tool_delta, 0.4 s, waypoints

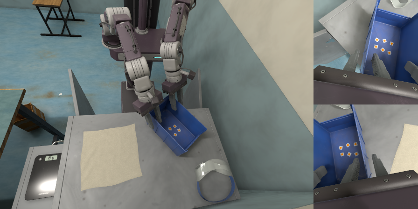R 74 569 242, 34 88 -33, -74 3 -68, 35. L 181 569 341, 30 88 -36, -73 -2 -68, 36. Camera 1570, 12 86 50, 99 -14 0

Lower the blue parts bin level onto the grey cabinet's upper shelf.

R500499534500500500500 L499499534499500500497
